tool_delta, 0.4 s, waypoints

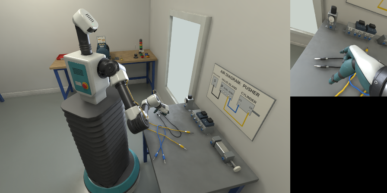R 133 814 987, -13 93 35, 99 11 6, 72, tips 15 -12 123, 15 106 124, 6 44 75, -10 40 66, -22 39 60. Base. Camera 892, 0 55 83, 100 1 0

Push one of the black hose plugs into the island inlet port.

R498497503503504509499t500500500i500500500m500499501r500500500l500500500 B500500500
